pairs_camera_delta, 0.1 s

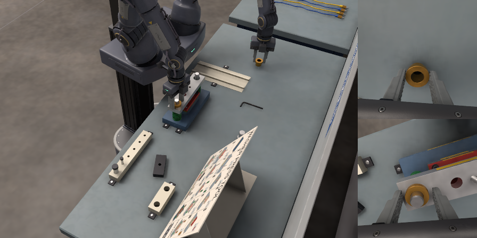R -8 -67 1477, 0 67 74, 64 -56 52, 48. L 393 -290 1801, 0 67 74, 98 13 -12, 37. Base. Camera 1165, 0 -68 -74

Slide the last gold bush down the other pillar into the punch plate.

R: position x=+0 y=-9 z=-10 rotation rx=+0.1 ry=+0.0 rz=+0.0 | L: position x=-4 y=-8 z=-13 rotation rx=+0.0 ry=+0.1 rz=+0.0 grip=-10 | base forward=+0 left=+0 turn_left=+0.0
